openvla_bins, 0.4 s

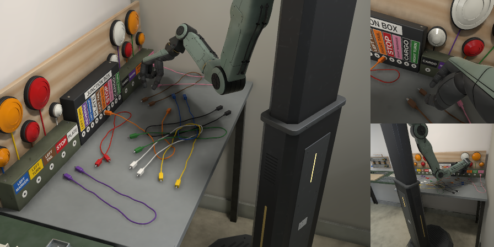R -148 -161 1772, -15 96 23, -89 -24 38, 10, tips 20 36 148, 21 77 150, 8 52 89, -13 48 80. Base. Camera 880, -1 -84 -54

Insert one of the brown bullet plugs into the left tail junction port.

138 123 145 108 153 161 23 128 128 128 128 128 128 128 128 128 128 128 128 128 128 128
